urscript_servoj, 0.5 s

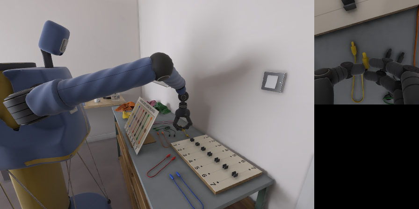R joints 107 4 -117 79 -68 22 -11, 843 108 47, 0 0 -100, -100 7 0, 1, tips 0 -15 158, 15 13 160, -15 5 159. Torso joints 561. Base. Camera 519 -889 566, 13 95 -29, 99 -14 -1
servoj([1.8735, 0.0678, -2.0430, 1.3796, -1.1805, 0.3757, -0.1868])
rq_move(254)
set_thumb([0.000, -0.015, 0.158])
set_index([0.015, 0.013, 0.160])
set_middle([-0.015, 0.005, 0.159])
set_torso([0.561])
set_base([0.000, 0.000, 0.0000])

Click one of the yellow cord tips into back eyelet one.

servoj([1.9552, 0.1088, -2.0304, 1.4287, -1.1796, 0.3920, -0.2936])
rq_move(255)
set_thumb([0.000, -0.014, 0.158])
set_index([0.015, 0.012, 0.159])
